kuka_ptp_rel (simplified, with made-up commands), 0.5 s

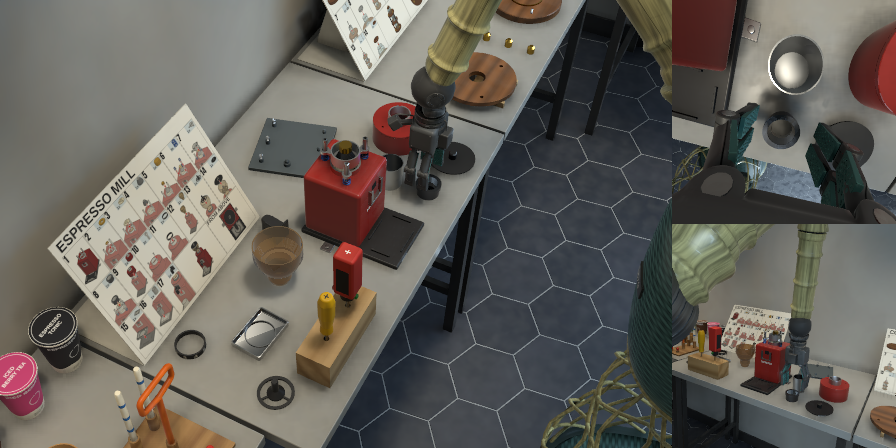R joints 138 22 -8 120 -37 -18 30, 598 -402 67, 0 0 -100, -26 -97 0, 72. Torso joints 643. Base. Camera 485 972 1452, 14 -64 -75, -98 -21 0

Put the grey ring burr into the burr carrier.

PTP_REL {A1 -1.52, A2 -0.19, A3 0.02, A4 -0.45, A5 -0.01, A6 1.13, A7 0.08}
